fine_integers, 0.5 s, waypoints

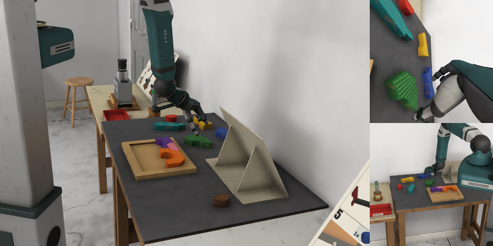R 476 -405 72, -2 -51 -86, 97 -21 10, 54, tips 15 -1 125, 15 94 125, 6 43 74. Base. Camera -734 -574 557, 92 18 -36, 20 -98 4
47612,-40516,7178,21156,16677,-4860,5422,1536,-57,12451,1490,9384,12513,625,4347,7428,0,0,0

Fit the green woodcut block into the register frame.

48538,-39328,5320,18509,18105,-6502,5398,1546,25,12454,1496,9330,12510,626,4348,7440,1,0,2
